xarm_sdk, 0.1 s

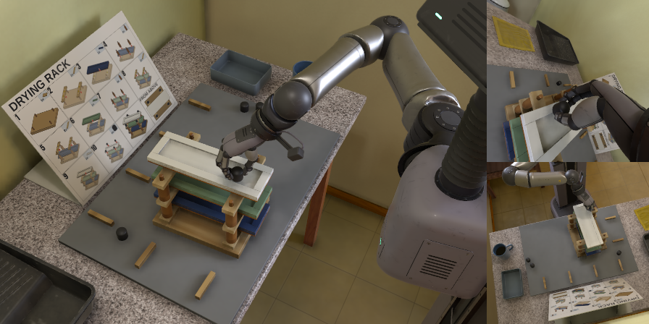R 422 -98 235, 2 1 -100, 91 41 2, 16, tips 12 25 104, 21 54 106, 5 53 105, -9 36 46. Base. Camera 208 558 1055, 19 -63 -75, -95 -31 1
arm.set_servo_cartesian([422.0, -97.7, 235.0, 178.7, 0.2, 114.4])
arm.set_gripper_position(168)
arm.move_thumb(12.3, 24.8, 104.1)
arm.move_index(20.6, 53.8, 105.6)
arm.move_middle(4.9, 52.8, 105.1)
arm.move_ring(-9.1, 36.2, 46.4)
base.move(0.0, 0.0, 0.0)

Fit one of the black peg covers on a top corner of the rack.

arm.set_servo_cartesian([423.0, -59.8, 224.7, 178.3, -0.3, 113.7])
arm.set_gripper_position(12)
arm.move_thumb(15.2, 47.2, 95.3)
arm.move_index(18.2, 40.5, 101.2)
arm.move_middle(4.8, 42.2, 100.5)
base.move(0.2, 0.0, 0.0)
